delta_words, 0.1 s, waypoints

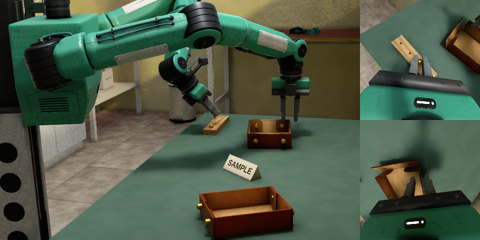R 319 443 1631, -2 100 0, 99 2 -15, 26. L 95 443 1740, 62 75 22, 36 -2 -93, 11. Base. Camera 503, -1 26 97, 100 4 0

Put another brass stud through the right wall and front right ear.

R right 1 down 7 away 2 ccw 1 L right 3 up 16 away 10 tipnear 4 ccw 3 tipleft 4 close 11 B500500500
